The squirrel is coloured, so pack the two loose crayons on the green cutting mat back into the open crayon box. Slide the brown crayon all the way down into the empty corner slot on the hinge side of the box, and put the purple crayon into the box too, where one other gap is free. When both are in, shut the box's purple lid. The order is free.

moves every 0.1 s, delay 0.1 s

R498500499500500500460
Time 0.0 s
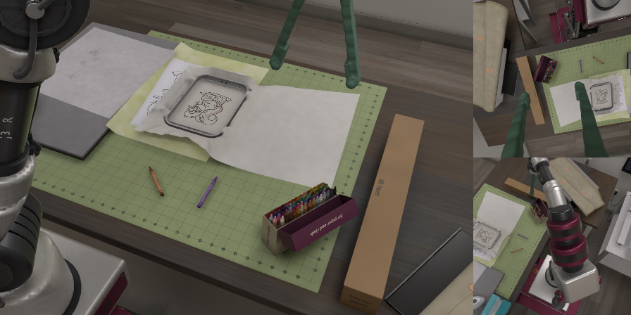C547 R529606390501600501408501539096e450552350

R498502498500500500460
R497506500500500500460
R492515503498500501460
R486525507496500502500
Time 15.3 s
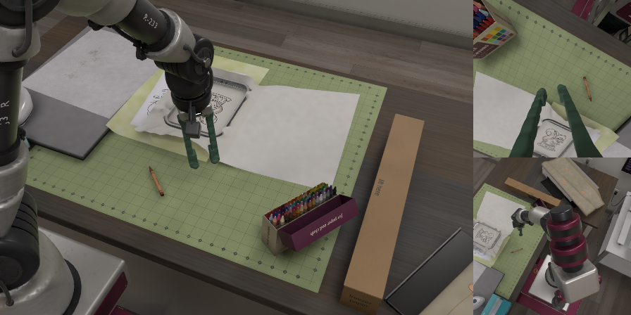C547 R481680416508600500405508471024e442552362

R467511509484496496500
R467511509484496497500
R468513510484496497500
R469515509484496497500
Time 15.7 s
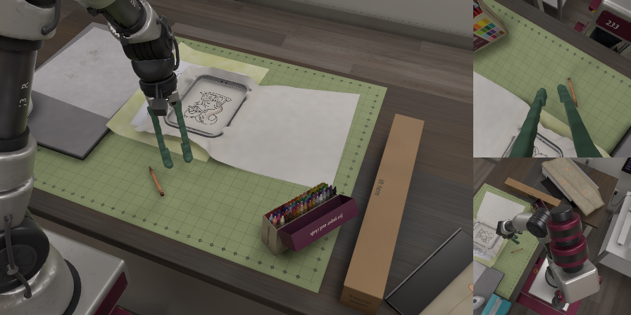C547 R467685421514596476407505464024e442557379

R472515508486496498500
R477514506490497499500
R484512503494499499500
R491508501
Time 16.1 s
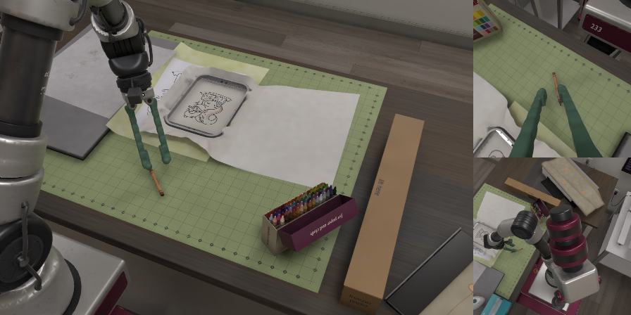C547 R457692424519589459409500459024e442565394

R496505500
R498504499
hold
hold
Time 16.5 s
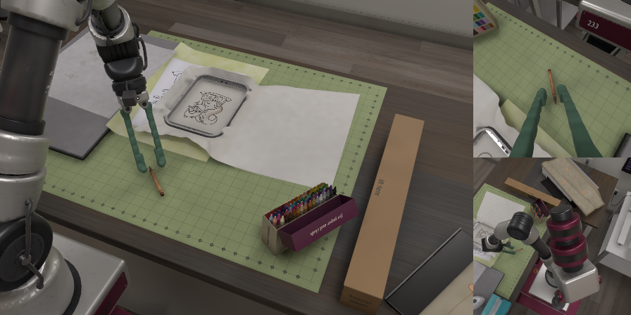C547 R455695425519589458409500459024e442566396

R500499499
hold
hold
R499505500500499500500
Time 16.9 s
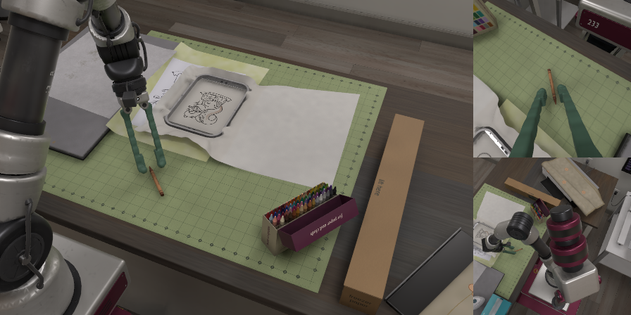C547 R455695425519589459409500459024e442566396

R498510500
R499511500500499500500
R500508499
R500505498
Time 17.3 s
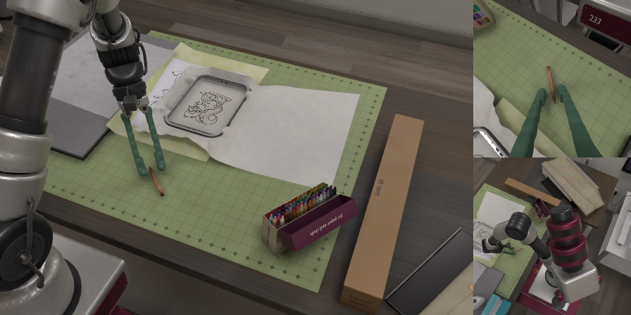C547 R455699426519589459409500458024e443569399

R499504498
R499503499
hold
hold
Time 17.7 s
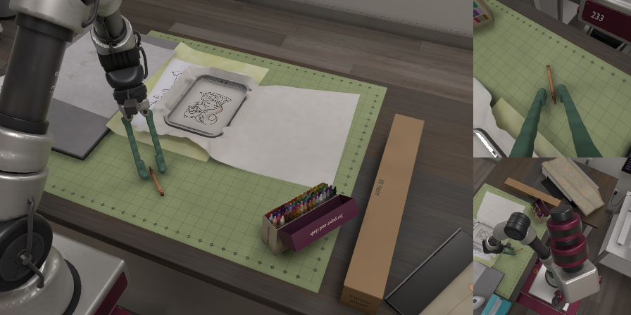C547 R455700425519589459409500458024e443569400

R499502499500500500490
R499502499500500500490
R499502499501500500490
R499502499501500501491
hold
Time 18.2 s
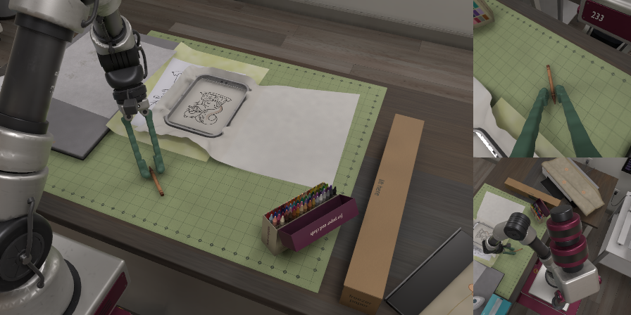C547 R455700425519589459409500458011e443569399

R500502499500500500500
R501500498
R502495497502501500497
R505487495506503500500
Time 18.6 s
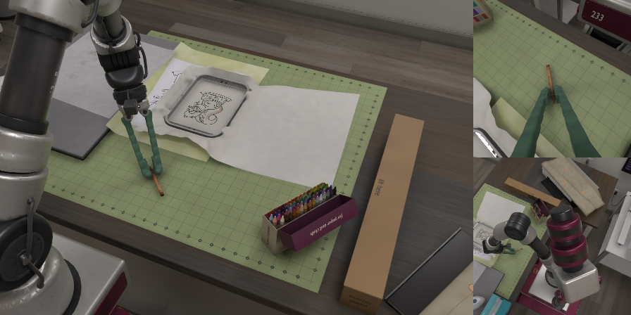C547 R455700425519589459409500458006e443568398

R508479493510505499500
R511476489513506499500
R514476487515506500500
R517477485516507500500
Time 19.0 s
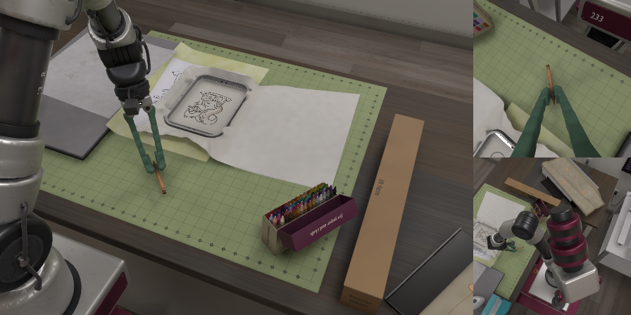C547 R459692422517595473406507465006e439557382

R518478485516507500500
R518479484515507500500
R519480484515507500500
R520480483516507500500
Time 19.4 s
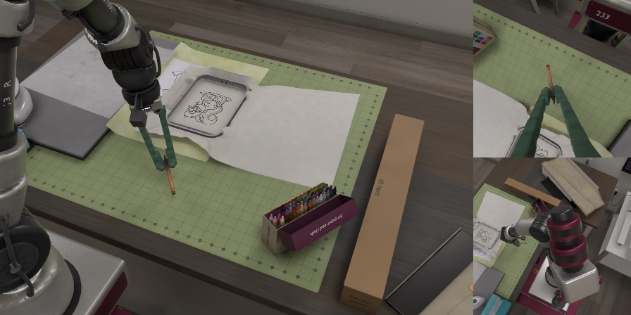C547 R467682416516599494404514478006e432549362

R520480482516507500500
R520480481516508500500
R521481480515507500500
R520482479514507500500
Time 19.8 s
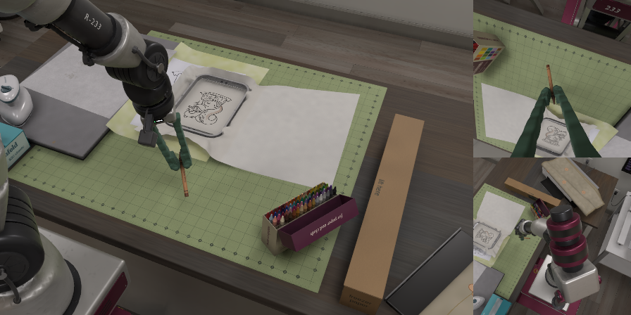C547 R476674409517597516402519493006e421546349

R519484480514507500500
R518486481514506500500
R519486482515506500500
R521485482516506499500
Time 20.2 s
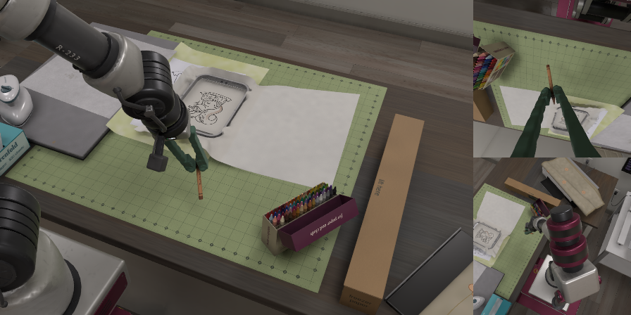C547 R485668402520592535402519507006e415545345

R522486481516506499500
R522486480515507500500
R523486480516507500500
R524486480516507499500
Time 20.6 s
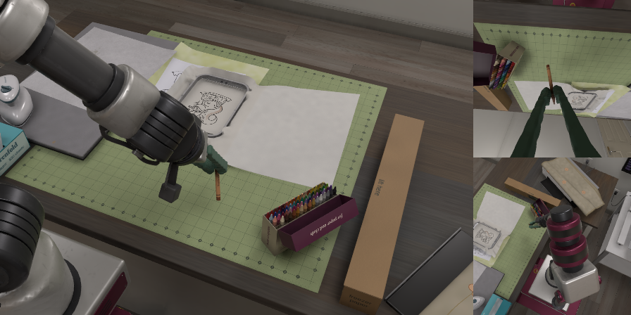C547 R495661394525581553404516521006e418545343

R525487479516508499500
R525487480516508500500
R525487480516507499500
R525488479516507499500
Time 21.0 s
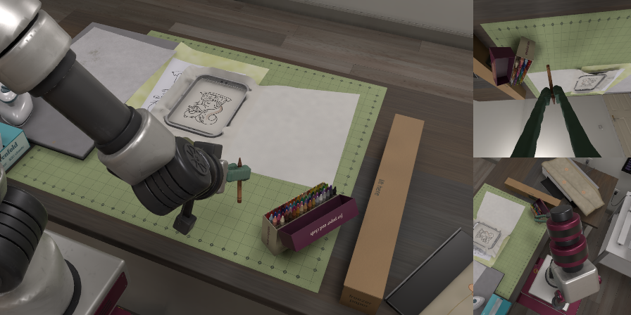C547 R505655386533566568407510535006e428546340

R524490479515507499500e536507488
R523493480514507499500e536509486
R520497482511505499500e533510489
R516502486508503500500
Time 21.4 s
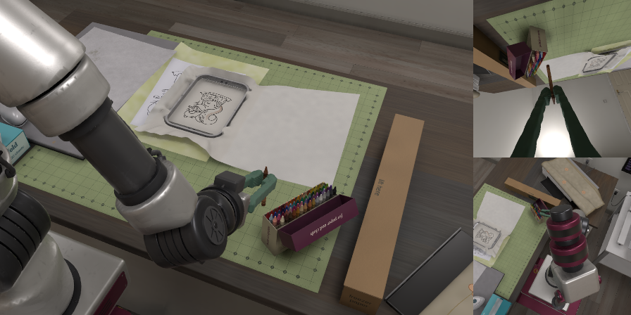C547 R516652377541550577411503545006e440549333

R510504490504502500500
R505504494
R501503497
R500502498
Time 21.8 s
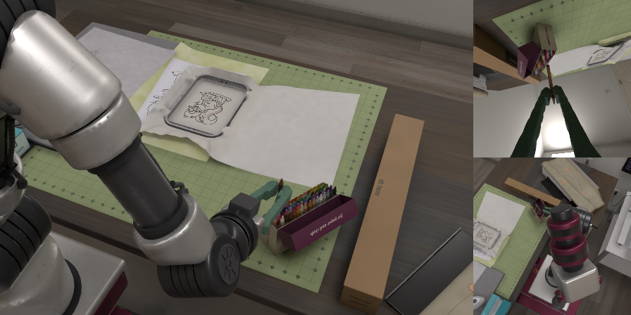C547 R520653374542546578412500547006e446551331

hold
R499500498
R499500499
hold
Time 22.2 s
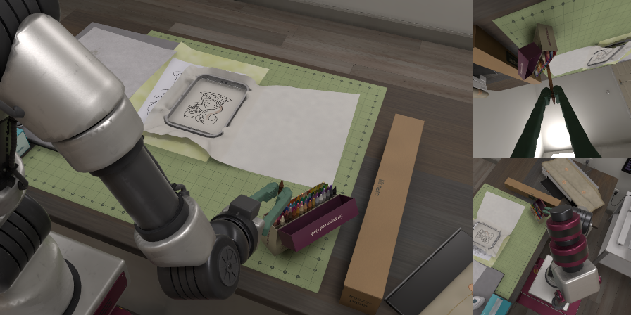C547 R519654374542546578412500547006e446551331

hold
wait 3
R500502498
R501504498500500499500
R501505498
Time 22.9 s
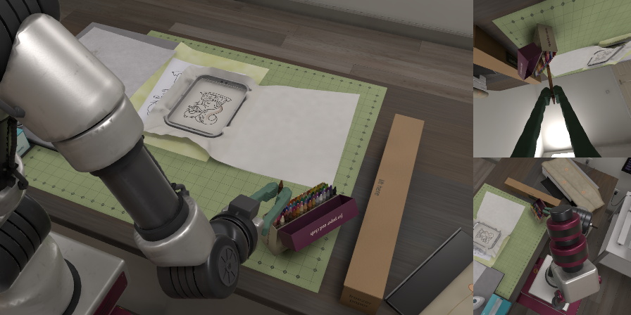C547 R519655374542546578412501547006e447552330

R500505498499500499500
R500505498
R500505498
R500505498
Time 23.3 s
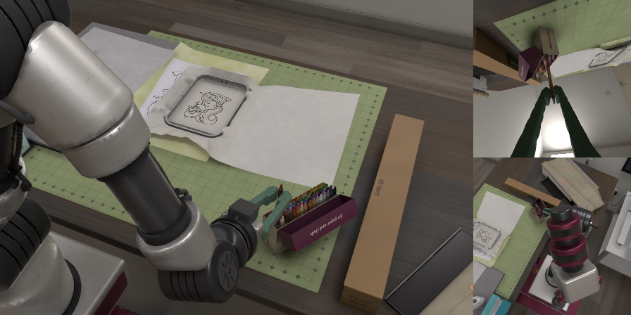C547 R520657374543546578412502547006e449553330

R500505498
R500505498
R500505498
R500504499
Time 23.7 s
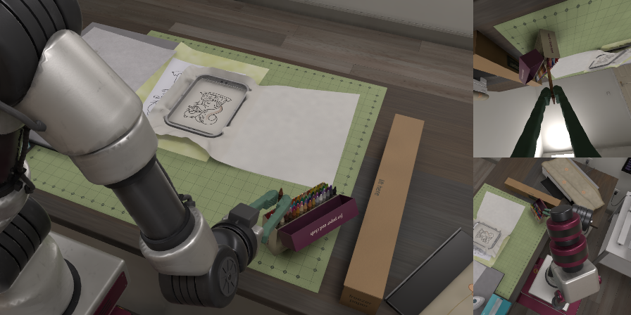C547 R520660374543546578412502547006e452554329

R499503499
R500503498
R500504498
R500504498
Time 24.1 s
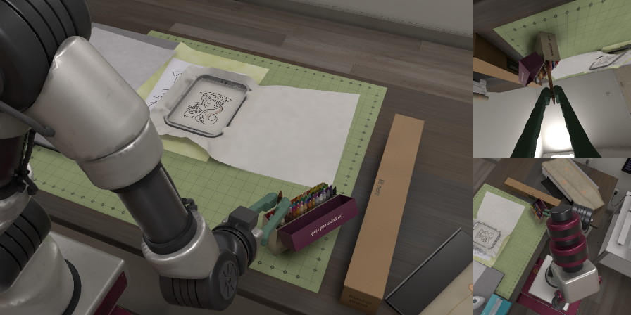C547 R520662374543546578412502547006e453555329

R500504499
R500503498
R500504498
R500504498
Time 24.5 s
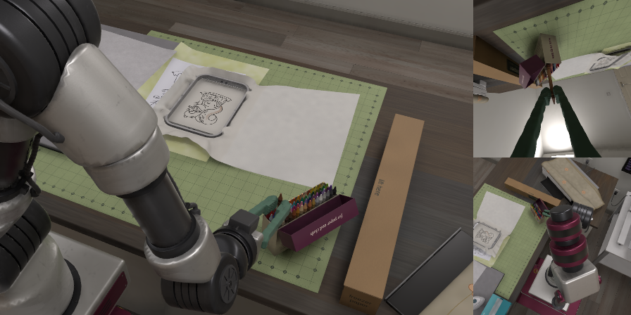C547 R520663374543546578412502547006e455555328

R500503498
R500503498
R500504497
R500504498
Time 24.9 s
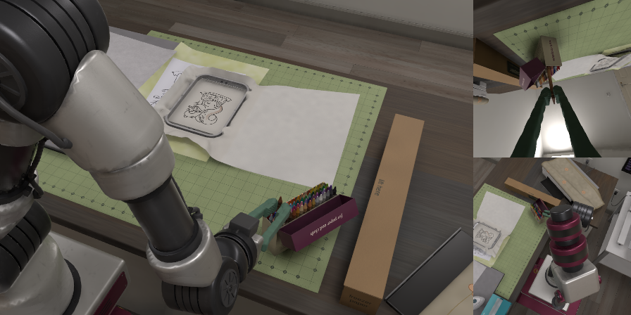C547 R520665374543546578412502547006e457556327

R500499499
R500498499
hold
hold
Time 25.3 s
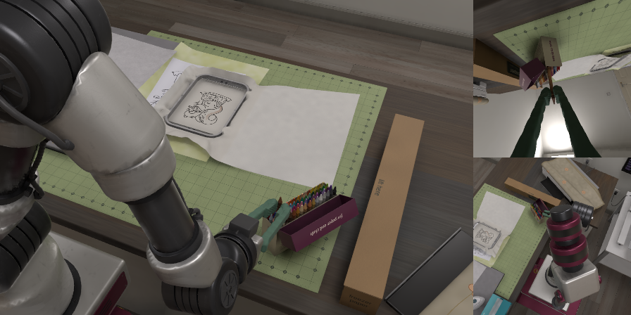C547 R520665374543546578412502547006e457556328

hold
hold
hold
R500496497
R500493497
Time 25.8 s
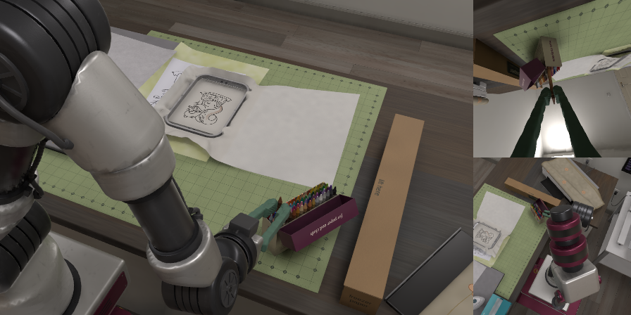C547 R520665374543546578412502547006e456556328

R500495498
R500500499
hold
R500500498
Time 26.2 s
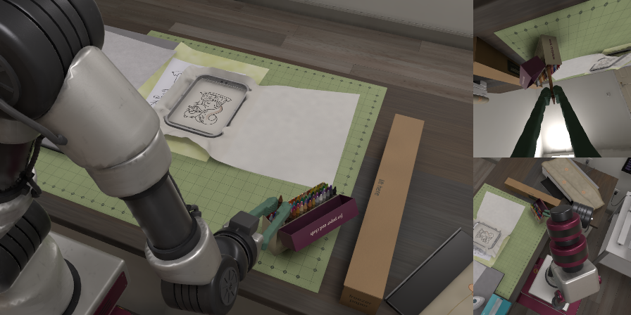C547 R520664374543546578412502547006e455556328

hold
hold
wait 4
R501500498
R501501498
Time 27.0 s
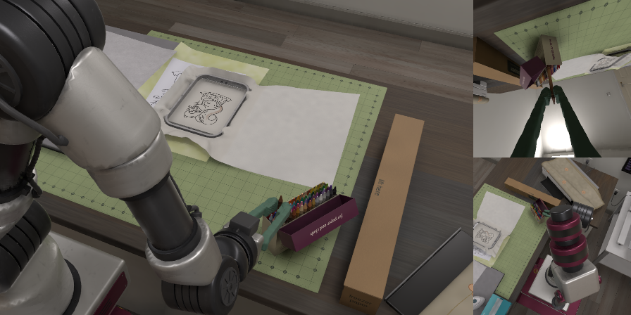C547 R520664374543546578412502548006e456556328

R500503498
R500504498
R500504498
R500504498
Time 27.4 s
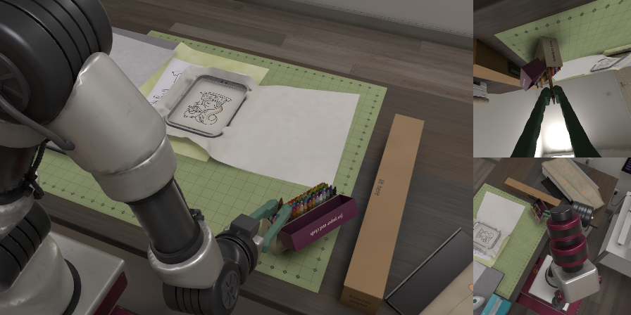C547 R520666374543546578412502547006e457557327

R499504498
R499505498
R500505498
R500505498
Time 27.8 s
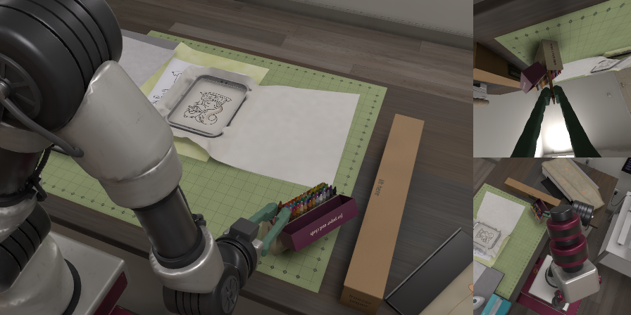C547 R520668374543546578412502548005e460558327

R500505499
R500505499
R500505498
R500505498
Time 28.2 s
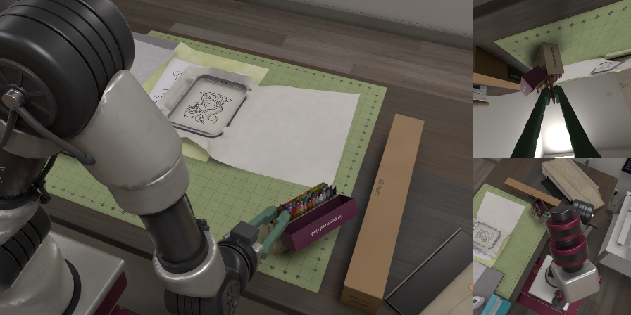C547 R520671374543546578412502547005e462559326

R500504498
R500503498
hold
hold
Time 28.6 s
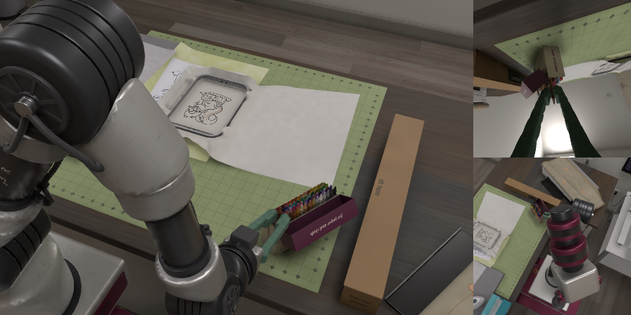C547 R520672374543546578412502548005e464561326

hold
R500500499500500500518
hold
hold
R499499498
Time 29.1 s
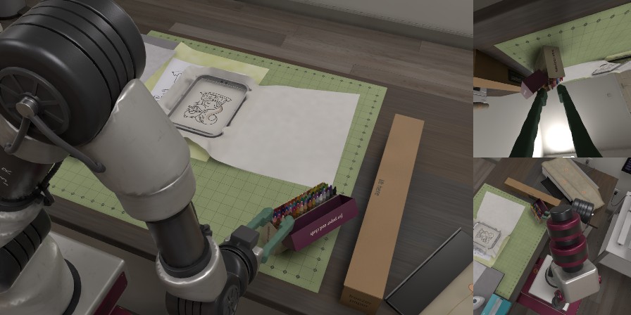C547 R520672374543546578412502548024e464561326

R500497497
R500494496
R501491492
R503489486
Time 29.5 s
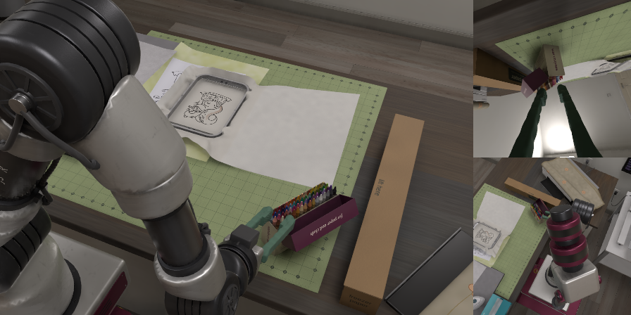C547 R520670373543546578412502548024e462559326

R506491478
R508497471
R511507468
R513515468501499501500
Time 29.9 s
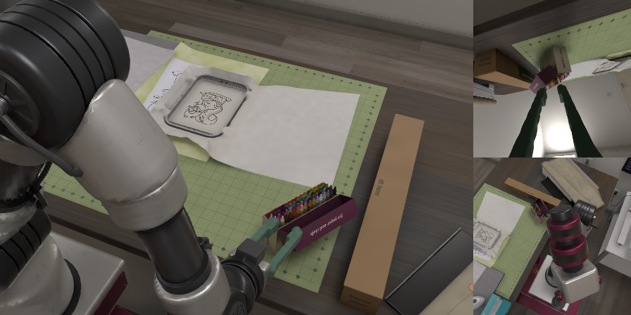C547 R524669362543546578412502548024e462561321

R515521474
R517525482500500501500
R517526494
R515525506
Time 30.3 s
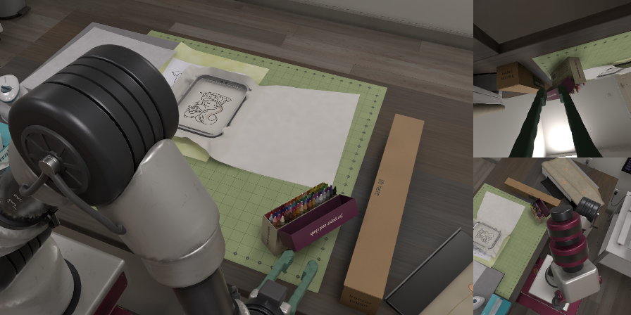C547 R531679354541546579412500547024e473570315

R512520514
R509514517
R506508514
R504504509e506502511
